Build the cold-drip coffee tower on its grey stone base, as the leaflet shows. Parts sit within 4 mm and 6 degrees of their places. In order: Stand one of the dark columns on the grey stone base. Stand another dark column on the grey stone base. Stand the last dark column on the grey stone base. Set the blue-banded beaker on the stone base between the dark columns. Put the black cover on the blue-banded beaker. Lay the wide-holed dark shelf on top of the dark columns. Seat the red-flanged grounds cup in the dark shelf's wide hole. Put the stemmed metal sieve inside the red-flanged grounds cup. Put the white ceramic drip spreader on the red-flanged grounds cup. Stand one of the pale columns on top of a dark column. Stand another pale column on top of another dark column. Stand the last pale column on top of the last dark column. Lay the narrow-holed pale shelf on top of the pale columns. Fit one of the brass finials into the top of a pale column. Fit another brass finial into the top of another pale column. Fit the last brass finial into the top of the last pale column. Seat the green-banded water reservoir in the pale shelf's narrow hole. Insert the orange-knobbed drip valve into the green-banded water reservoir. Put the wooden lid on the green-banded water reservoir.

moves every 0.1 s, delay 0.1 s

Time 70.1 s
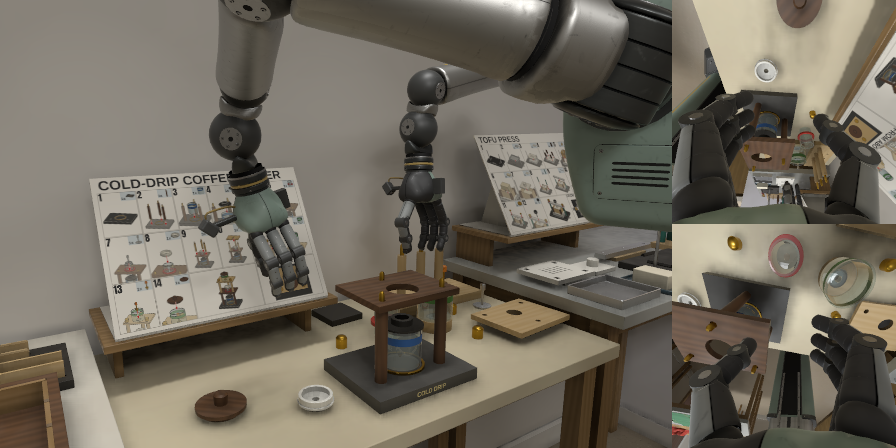C512 R538562504501599484573510568064t500458645i523539646m500539647r477539647e597469553 L470562454522597512450501587069t500544645i523458647m500457647r477457647e478464376

R512498512498518498500 L513506553500503502500
R512498511498519498500 L516507552500503502500
R512498511498519498500 L520507551500503502500e509505554
R512499511498518498500 L525508547500502502500
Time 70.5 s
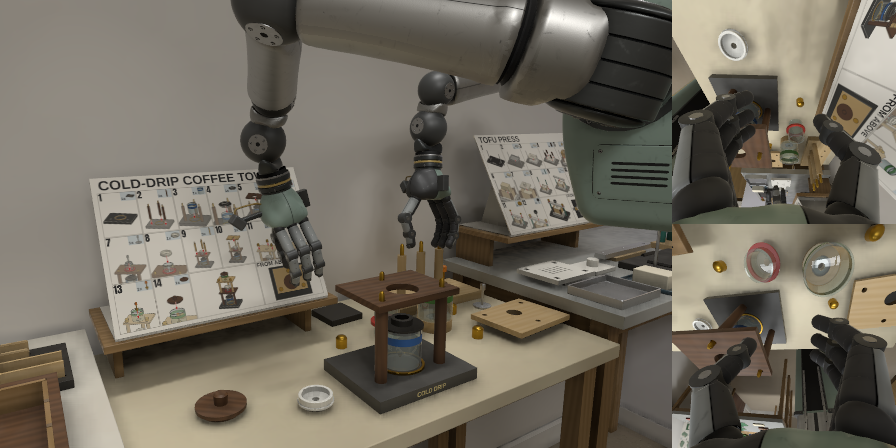C512 R543562510498598480590510541064t500458645i523539646m500539647r477539647e608472557 L478565480520597510454500589069t500544645i523458647m500457647r477457647e481467403

R512499511499518498500 L530508545500503502500
R512498511499518498500 L534508541500503502500
R511497511498518499500 L537507538500503501500
R511498511498518499500 L542507533499503501500
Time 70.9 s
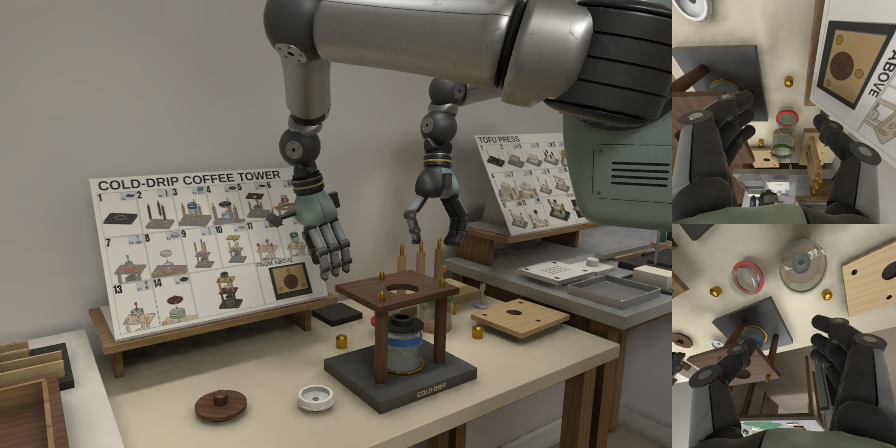C512 R548561515495598479599508515064t500458645i523539646m500539647r477539647e618474560 L493569498519598508458500591069t500544645i523458647m500457647r477457647e487470421

R511498511499518498500 L545507530500502502500
R512498510499518498500 L546508528500502502500
R511498510498518498500 L544509526500503501500
R511498510498519498500e519501502 L539519523500503501500
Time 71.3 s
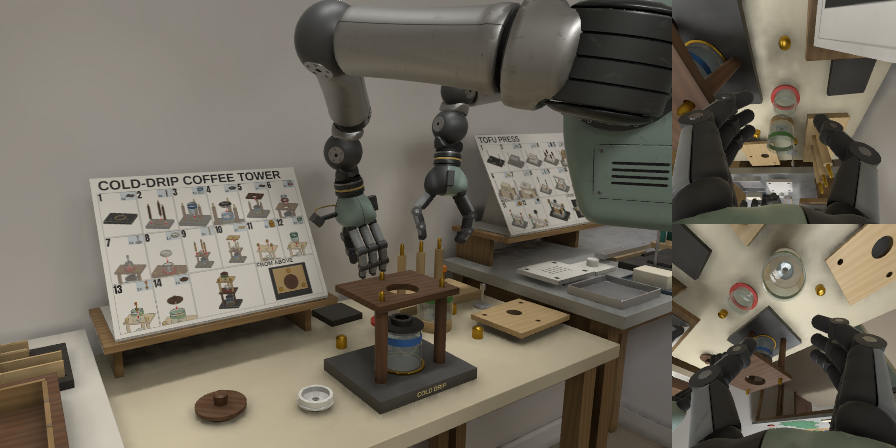C512 R552561519492597478599506491064t500458645i523539646m500539647r477539647e625475561 L511572509517598507461500592069t500544645i523458647m500457647r477457647e494473432

R511498510498519498500 L532529518500502501500
R511498510499518498500 L518530510
R511498510499517498500 L506525502
R510498509498517498500 L500514498
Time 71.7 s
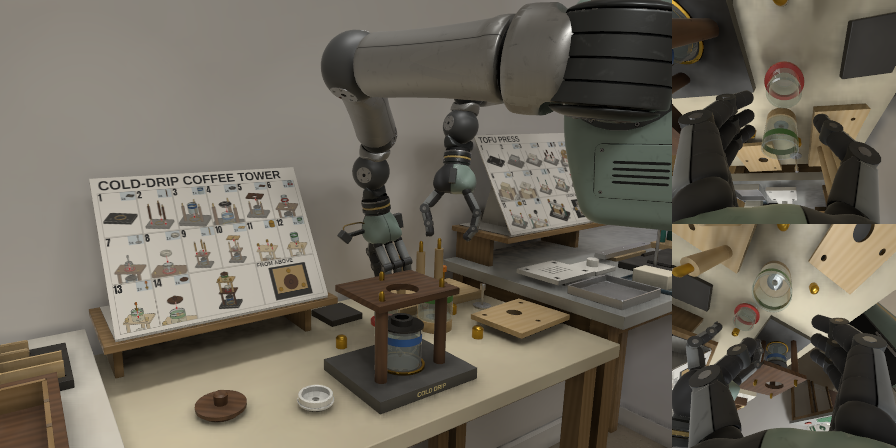C512 R558560525488597479592503461064t500458645i523539646m500539647r477539647e636477561 L522585516516598506464500593069t500544645i523458647m500457647r477457647e502482443

R510498509498517498500 L500504498
R509498507499514499500
R506498505500510499500
R503499502
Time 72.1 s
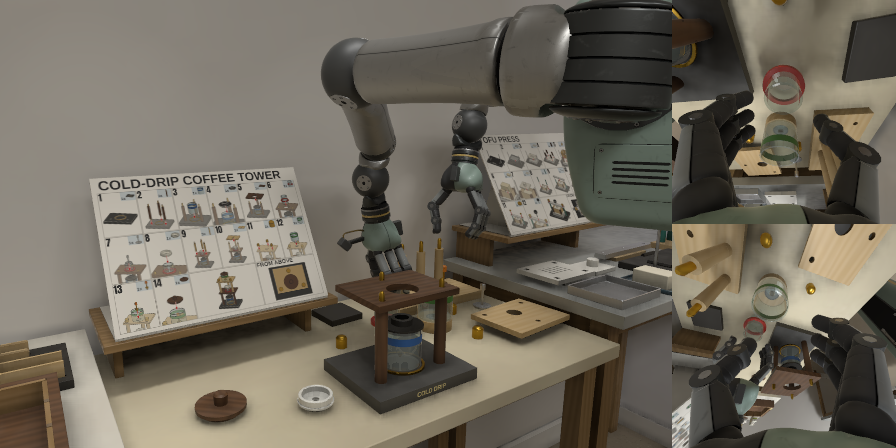C512 R562560529486597479582500442064t500458645i523539646m500539647r477539647e643478561 L522586516516598506464500593069t500544645i523458647m500457647r477457647e502483443

R501499500500501500500
L500499498
R500499498
hold
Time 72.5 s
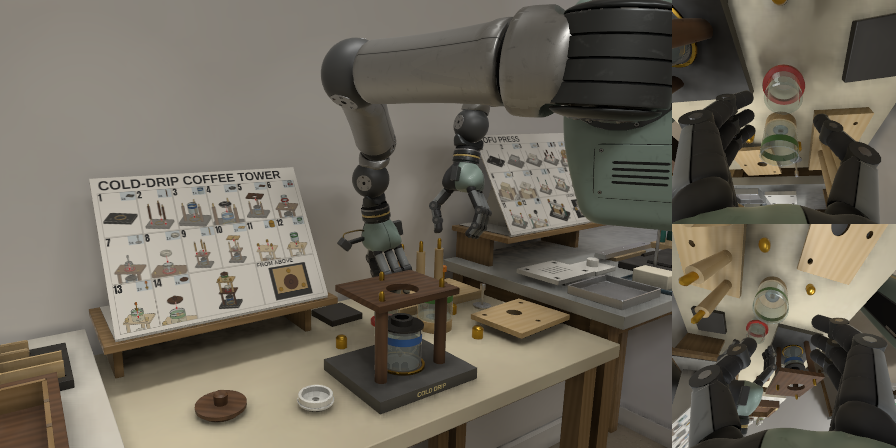C512 R562560529485597479581500441064t500458645i523539646m500539647r477539647e643478561 L522586516516598506464500593069t500544645i523458647m500457647r477457647e502483443

hold
R500499498 L500499498
R499499496 L499499497
hold
L500499497
hold
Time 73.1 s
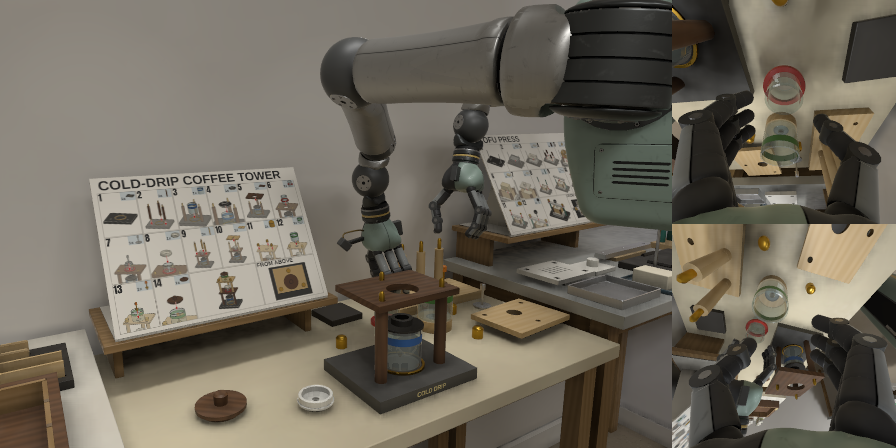C512 R561560528485597479581500441064t500458645i523539646m500539647r477539647e643478561 L522586515516598506464500593069t500544645i523458647m500457647r477457647e502483442

hold
L501508499
L501516499t500498500i500502500m500502500r500502500
L501521499t500497500i500501500m500501500r500501500
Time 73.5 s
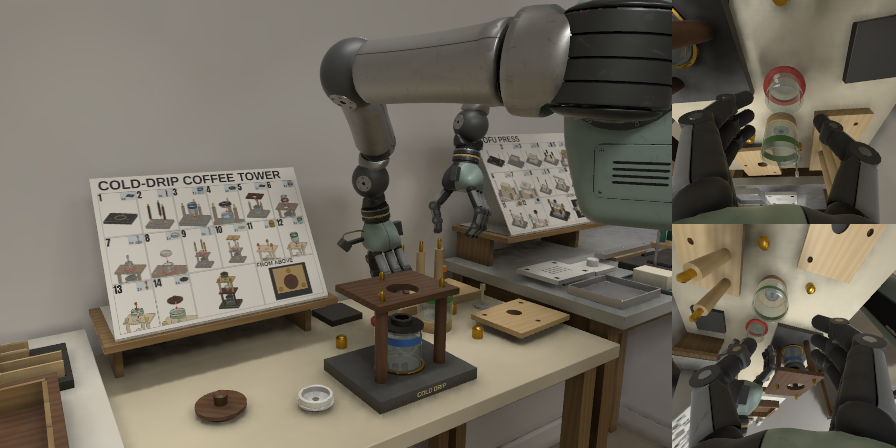C512 R561560528485597479581500441064t500458645i523539646m500539647r477539647e643478561 L522588515516598506464500593069t500544645i523458647m500457647r477457647e502484443

L501522499t500493500i500503500m500503500r500503500
L501519499t500497500
L500514498t500495500i500506500m500506500r500506500
L500507498t500493500i500508500m500508500r500508500
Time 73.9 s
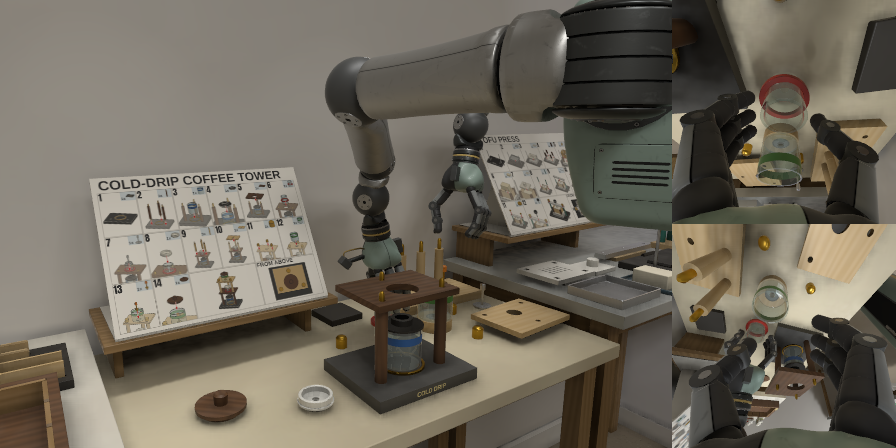C512 R561560529485597479581500441064t500458645i523539646m500539647r477539647e643478561 L522597515516598506464500593063t500540645i523460647m500459647r477460647e504490444

Lt500490500i500511500m500510500r500510500
Lt500489500i500511500m500511500r500511500
Lt500501500i500511500m500500499r500511500
Lt500496499i500499500m500504499r500500499
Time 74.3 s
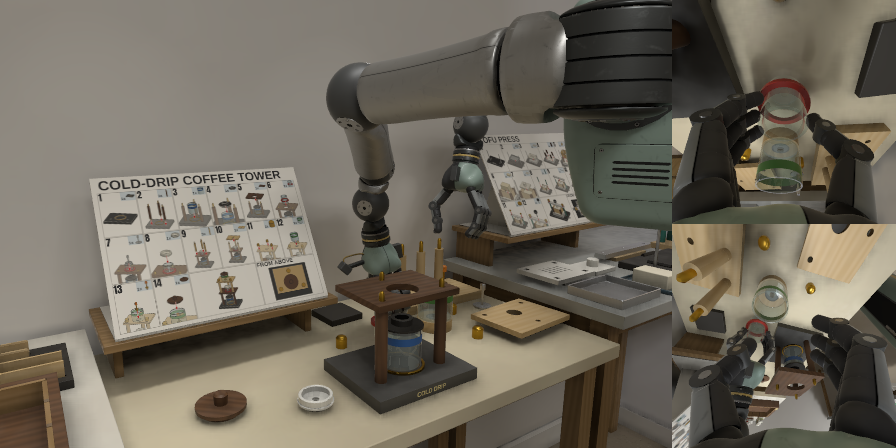C512 R561560528485597479581500441064t500458645i523539646m500539647r477539647e643478561 L522599515516598506464500593051t500535645i523470647m500465647r477470647e504491444

Lt500490498i500499499m500507498r500499499
Lt500485497i500500499m500508499r500500499
L500497498t500487497i500503499r500503499
L500489498t500487497i500506499m500512498r500505499e500491502
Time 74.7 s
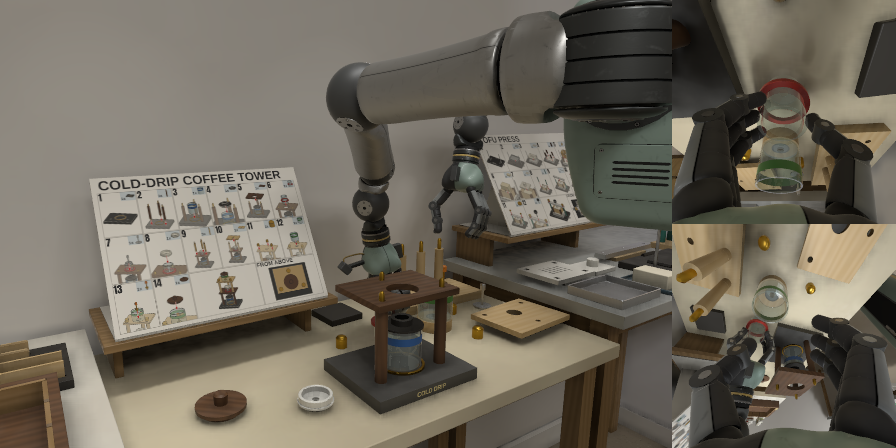C512 R561560528485597479581500441064t500458645i523539646m500539647r477539647e643478561 L522599515516598506464500593051t500533645i523472646m500465647r477472646e504491444

L500478499m500513498r500506499
L501465499
L501456498t500487497i500505499m500513498r500505499
L500450498
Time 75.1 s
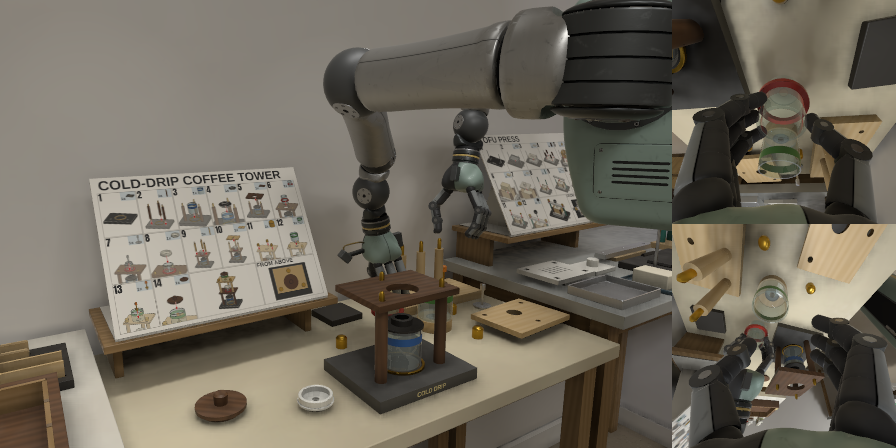C512 R561560529485597479581500441064t500458645i523539646m500539647r477539647e643478561 L522591515516598507464500593050t500532645i523472646m500465647r477472646e502485443

L501448498
L501449497
L501448494
L501452486
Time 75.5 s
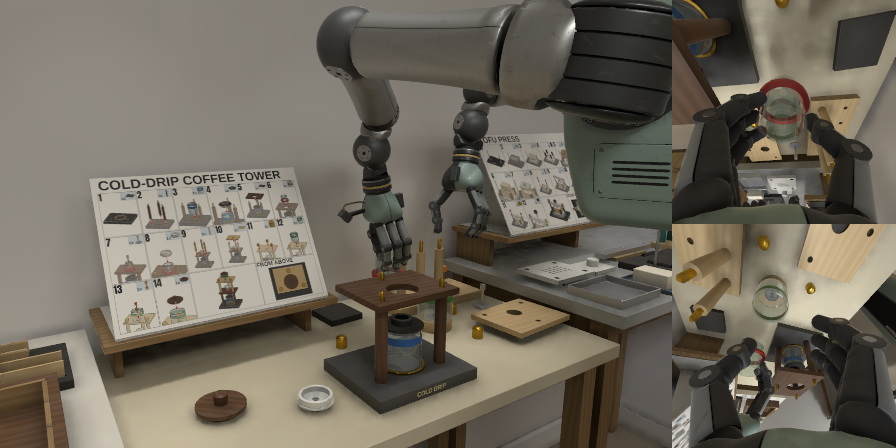C512 R561560528485597479581500441064t500458645i523539646m500539647r477539647e643478561 L522566515516598507464500593050t500532645i523472646m500465647r477472646e500468438

L502456476
L502465464
L503474456e483481464
L504485450
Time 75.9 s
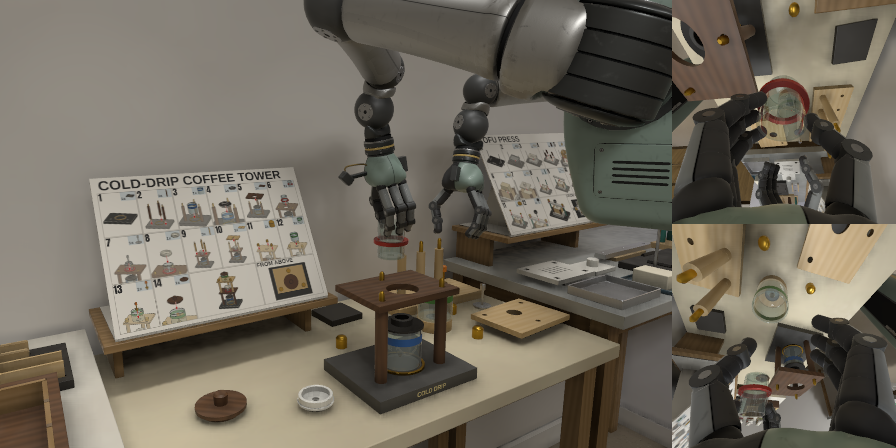C512 R561560529485597479581500441064t500458645i523539646m500539647r477539647e643478561 L523549503516599507464499593050t500532645i523472646m500465647r477472646e493458425

L504493449
L504497448
L505500449
L504507455
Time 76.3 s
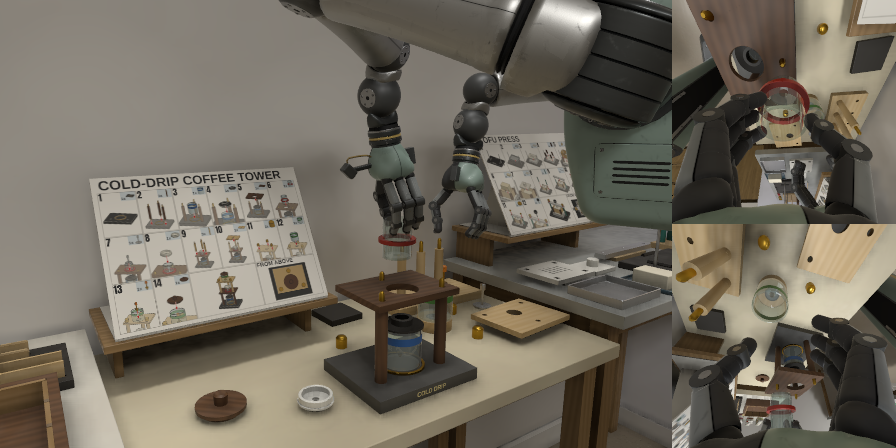C512 R561560528485597479581500441064t500458645i523539646m500539647r477539647e643478561 L523546484516598507464499593050t500532645i523472646m500465647r477472646e487456411

L503513466
L502517480
L501518493
L500511499
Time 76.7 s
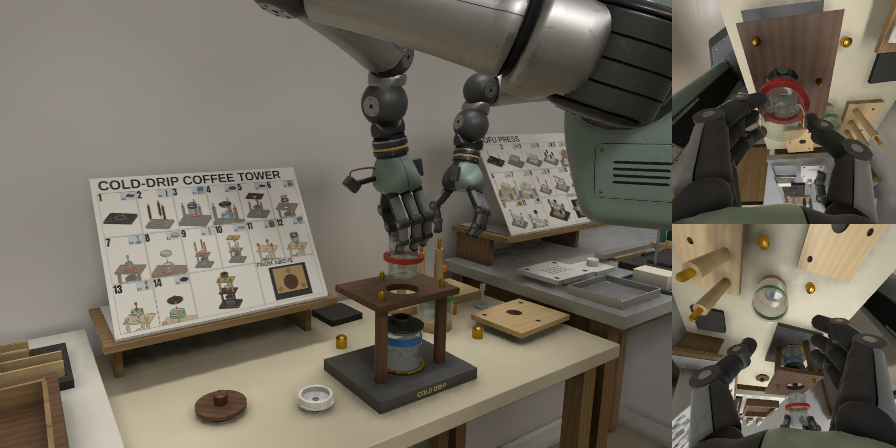C512 R561560528485597479581500441064t500458645i523539646m500539647r477539647e643478561 L524551470516598507464499593050t500532645i523472646m500465647r477472646e482460400

hold
hold
hold
L500500498
